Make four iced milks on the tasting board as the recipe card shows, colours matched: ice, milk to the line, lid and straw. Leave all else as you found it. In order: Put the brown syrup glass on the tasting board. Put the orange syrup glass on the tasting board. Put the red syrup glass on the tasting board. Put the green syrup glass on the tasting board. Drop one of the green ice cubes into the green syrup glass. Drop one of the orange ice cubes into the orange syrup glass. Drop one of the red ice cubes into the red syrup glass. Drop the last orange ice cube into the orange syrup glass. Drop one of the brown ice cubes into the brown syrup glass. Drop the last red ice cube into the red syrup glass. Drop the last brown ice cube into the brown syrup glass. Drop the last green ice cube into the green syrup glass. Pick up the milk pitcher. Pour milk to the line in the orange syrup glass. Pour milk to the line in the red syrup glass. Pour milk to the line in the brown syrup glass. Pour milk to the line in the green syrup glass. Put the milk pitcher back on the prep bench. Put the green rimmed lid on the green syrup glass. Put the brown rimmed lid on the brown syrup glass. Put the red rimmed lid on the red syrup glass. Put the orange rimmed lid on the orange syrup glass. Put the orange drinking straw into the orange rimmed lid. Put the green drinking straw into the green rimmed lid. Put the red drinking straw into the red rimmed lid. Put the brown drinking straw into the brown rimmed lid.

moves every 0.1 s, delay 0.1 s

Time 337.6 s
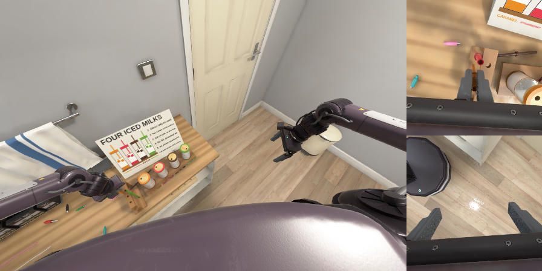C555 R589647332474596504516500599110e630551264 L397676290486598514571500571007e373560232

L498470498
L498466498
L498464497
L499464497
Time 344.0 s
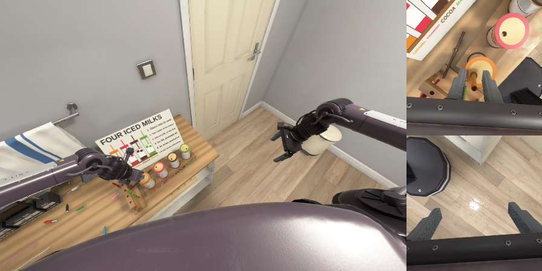C555 R589647332474596504516500599110e630551264 L422669306505598520597500474026e375563243

L499490499
L499479498
L499472496501502500500
L497472492500505500500
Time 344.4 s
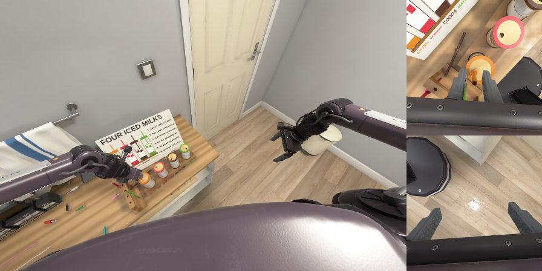C555 R589647332474596504516500599110e630551264 L422664305506598520597500474026e374562241

L492479485500511500500
L487489477500518500500
L485495472501521500500
L485497472501522500500
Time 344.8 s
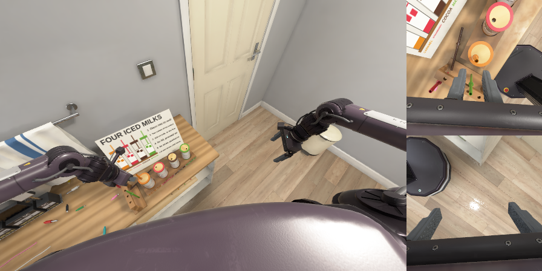C555 R589647332474596504516500599110e629551264 L418656298509598519589500455026e372557231

L487498475500519501500
L489498479500516501500
L492499485500512500500
L495499490500507500500
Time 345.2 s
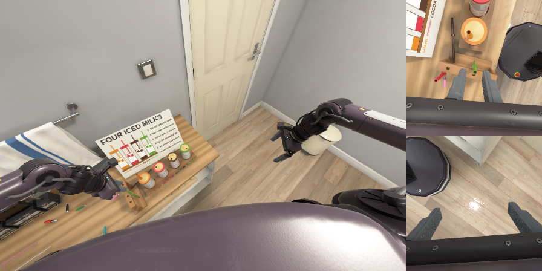C555 R589647332474596504516500599110e630551265 L413655288513598517574501432026e372553219

L498500494500503500500
L499500497
hold
hold
